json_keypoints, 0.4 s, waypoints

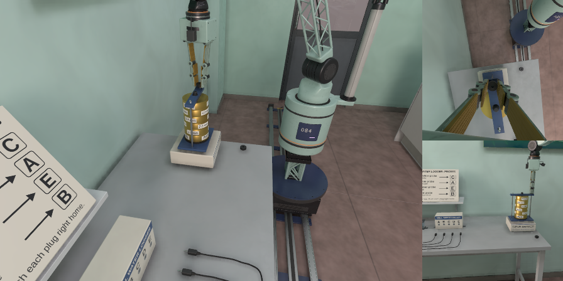R 492 -569 327, 0 0 -100, 28 96 0, 28. Base. Camera 1485 -329 701, -82 -16 -55, -19 98 0
{"arm": {"points": [492.8, -569.6, 446.9, 485.7, -592.3, 326.9, 499.0, -546.4, 326.9]}, "base": [0.0, 0.0, 0.000]}

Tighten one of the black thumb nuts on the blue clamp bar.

{"arm": {"points": [493.6, -569.7, 447.6, 480.4, -579.6, 327.7, 506.2, -560.6, 327.5]}, "base": [0.7, -0.1, 0.000]}
